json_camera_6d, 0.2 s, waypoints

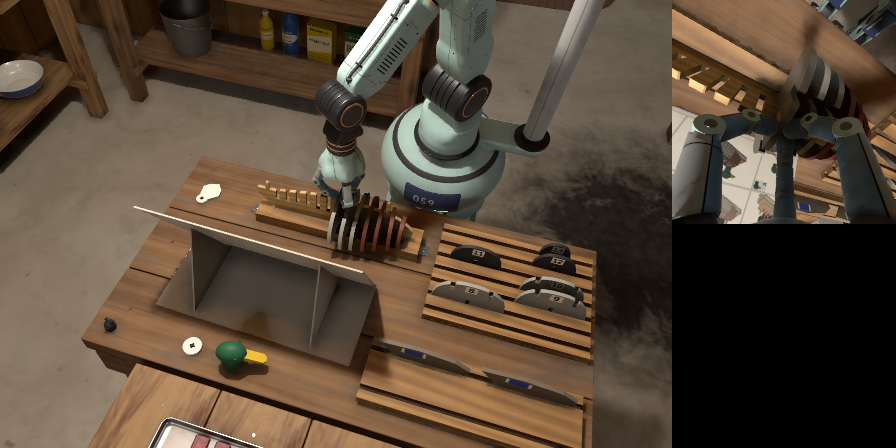R 14 -55 1227, 2 65 76, 95 22 -21, 4, tips 0 -15 132, 6 5 133, -7 5 131. Base. Camera 1882, 2 -63 -77
{"arm": {"position": [0.014, -0.055, 1.227], "rotation": [0.304, -0.730, 0.612, 0.953, 0.218, -0.213], "gripper": 0.004, "thumb": [0.000, -0.015, 0.132], "index": [0.006, 0.005, 0.133], "middle": [-0.007, 0.005, 0.131]}, "base": [0.000, 0.000, 0.000]}

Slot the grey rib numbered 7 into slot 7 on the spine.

{"arm": {"position": [0.014, -0.055, 1.227], "rotation": [0.304, -0.730, 0.612, 0.953, 0.218, -0.213], "gripper": 0.004, "thumb": [0.000, -0.016, 0.132], "index": [0.007, 0.005, 0.133], "middle": [-0.008, 0.005, 0.131]}, "base": [0.000, 0.000, 0.000]}
